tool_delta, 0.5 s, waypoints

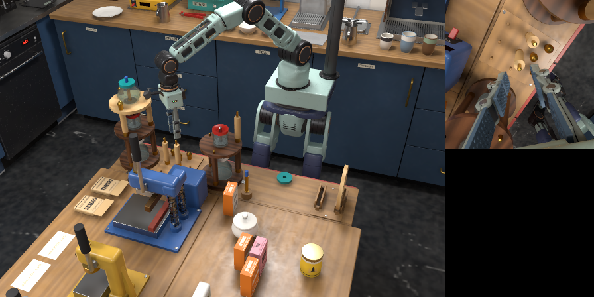R -211 991 1439, 1 100 0, -41 0 91, 36. Base. Camera 1172, -2 60 80, 100 3 0

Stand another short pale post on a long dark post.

R501499583500501500500 B500500500
